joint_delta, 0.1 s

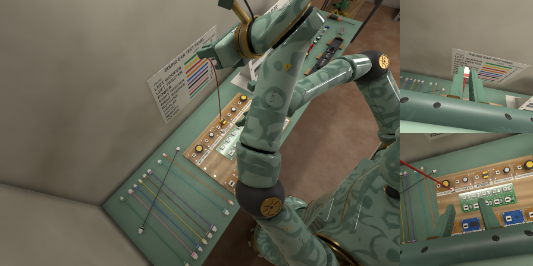R joints 140 6 -97 87 125 -94 100, 556 53 297, 49 9 -87, 17 -98 -1, 44. L joints 145 11 -72 55 102 -120 -95, 655 141 580, 83 15 -54, 17 -99 -1, 11. Torso joints 194. Base. Camera 357 392 869, 40 -28 -87, -66 -75 -6

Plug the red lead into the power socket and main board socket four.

L506440500441481513496489 B500500500
